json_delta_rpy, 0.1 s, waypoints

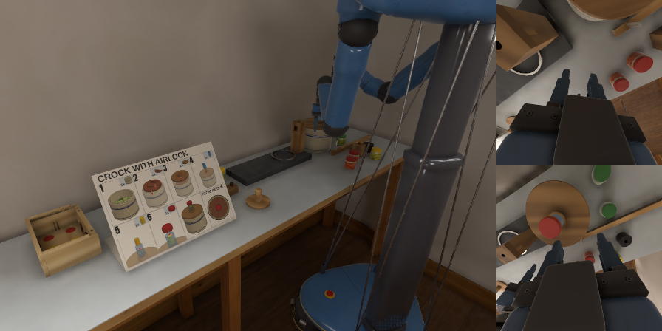R 630 -63 1049, 11 2 -99, 17 -99 0, 62. L 487 73 956, 5 -2 -100, -37 -93 0, 34. Base. Camera -832 822 1487, 86 -25 -45, -27 -96 1

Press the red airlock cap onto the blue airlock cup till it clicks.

{"right": {"position": {"x": -18.3, "y": -54.4, "z": 3.2}, "rotation": {"roll": 1.2, "pitch": -5.4, "yaw": 0.0}}, "left": {"position": {"x": -0.3, "y": -0.4, "z": -0.1}, "rotation": {"roll": 0.3, "pitch": 0.1, "yaw": 0.0}}, "base": {"forward": 0.3, "left": 0.7, "turn_left": 0.0}}
